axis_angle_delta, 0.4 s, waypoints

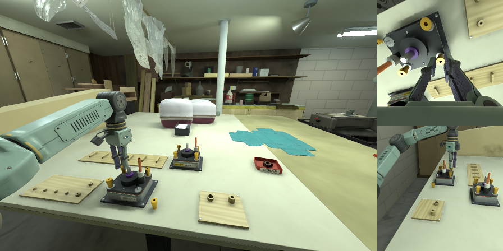R 747 44 91, 1 0 -100, 76 65 0, 17. Base. Camera 243 -35 378, 89 -36 -28, -37 -93 0

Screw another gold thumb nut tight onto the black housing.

position: -0.1 0.0 -0.1; rotation: 0.00 0.00 -1.00 46.9; gripper: 0.8
base: 0.0 0.0 0.0
